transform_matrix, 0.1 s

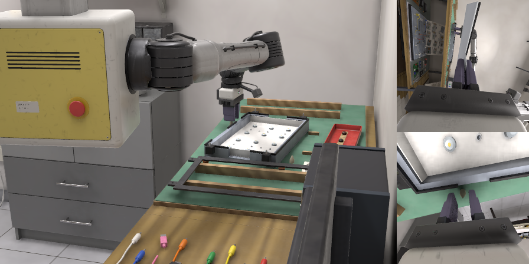R 651 -320 56, 1 0 -100, -96 30 -1, 26. L 573 290 97, 27 -96 2, 0 2 100, 2. Base. Camera -1137 -469 586, 94 14 -31, 14 -99 -2
right matrix: -0.296 -0.955 0.006 0.651 -0.955 0.297 0.001 -0.320 -0.002 -0.005 -1.000 0.056; gripper: 0.026
left matrix: 0.962 -0.002 0.273 0.573 0.273 0.020 -0.962 0.290 -0.003 1.000 0.020 0.097; gripper: 0.002
base: 0.000 0.000 0.000

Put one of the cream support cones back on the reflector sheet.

right matrix: -0.296 -0.955 0.006 0.651 -0.955 0.296 0.001 -0.320 -0.002 -0.005 -1.000 0.043
left matrix: 0.962 0.004 0.273 0.573 0.273 0.040 -0.961 0.290 -0.014 0.999 0.038 0.099; gripper: 0.000
